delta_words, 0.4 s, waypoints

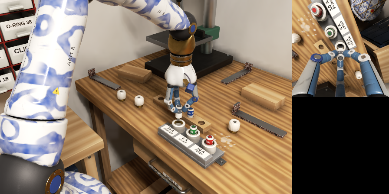R 86 463 682, 0 100 0, -93 0 36, 16, tips 0 -15 147, 14 8 146, -14 8 147. Base. Camera 1445, -2 53 85, 100 4 0

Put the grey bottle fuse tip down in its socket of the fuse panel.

R right 1 down 32 tipaway 0 close 15t500509496i492496496m510493495 B500500500
